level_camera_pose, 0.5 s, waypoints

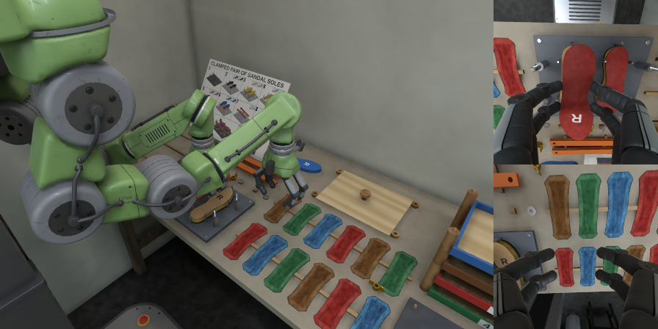R 79 584 659, 1 100 0, 74 0 -68, 57, tips 18 -36 138, 18 37 137, -18 37 137, -18 -37 137. L -124 609 730, -1 100 1, -74 -1 67, 36, tips 19 26 145, 18 -26 146, -18 -30 146, -18 30 146. Base. Camera 709, -1 59 81, 100 1 0
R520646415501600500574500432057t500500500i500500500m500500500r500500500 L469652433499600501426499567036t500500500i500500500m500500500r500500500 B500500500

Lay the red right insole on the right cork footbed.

R520646415500600500574500433058 L471662430500600500426500567022t500494498i500511497m500515496r500485496
